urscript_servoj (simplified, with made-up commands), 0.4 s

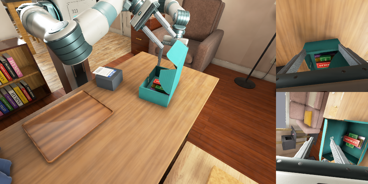R joints 91 24 -71 122 47 -105 -9, 656 -52 294, 79 4 -62, -62 -4 -79, 62. L joints 90 33 -91 93 97 -75 -27, 649 98 87, 1 -27 -96, 100 6 0, 119. Torso joints 565. Base. Camera 839 -640 522, -36 67 -66, 87 49 2
right: servoj([1.5924, 0.4202, -1.2455, 2.1316, 0.8271, -1.8270, -0.1515])
right: rq_move(132)
left: servoj([1.5759, 0.5757, -1.5842, 1.6283, 1.6999, -1.3105, -0.4771])
left: rq_move(19)
set_torso([0.565])
set_base([0.000, 0.000, 0.0000])

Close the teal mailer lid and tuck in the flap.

right: servoj([1.7425, 0.2852, -1.2580, 1.5694, 1.2924, -1.7715, -0.4071])
right: rq_move(133)
left: servoj([1.5643, 0.5708, -1.5991, 1.6327, 1.6800, -1.3032, -0.4908])
set_base([0.000, 0.000, 0.0006])
